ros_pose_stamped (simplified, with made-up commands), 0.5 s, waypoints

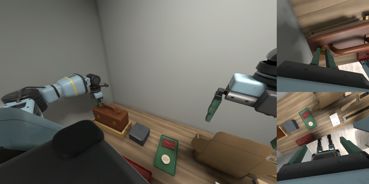R 360 -44 469, 0 0 -100, 0 -100 0, 110. L 354 641 208, 0 0 -100, -26 -97 0, 19. Base. Camera 95 56 658, 67 53 -51, 62 -78 0
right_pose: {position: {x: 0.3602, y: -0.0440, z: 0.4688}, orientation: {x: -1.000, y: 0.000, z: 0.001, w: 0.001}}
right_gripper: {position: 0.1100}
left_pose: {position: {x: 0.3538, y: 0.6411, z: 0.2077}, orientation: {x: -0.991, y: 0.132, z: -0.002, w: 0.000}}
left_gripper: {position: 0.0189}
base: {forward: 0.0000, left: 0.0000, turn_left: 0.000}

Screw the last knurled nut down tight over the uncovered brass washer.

right_pose: {position: {x: 0.3603, y: -0.0440, z: 0.4687}, orientation: {x: -1.000, y: 0.000, z: 0.001, w: 0.001}}
left_pose: {position: {x: 0.3538, y: 0.6412, z: 0.2076}, orientation: {x: -0.763, y: 0.646, z: 0.000, w: 0.002}}
left_gripper: {position: 0.0000}
base: {forward: 0.0000, left: -0.0001, turn_left: 0.000}
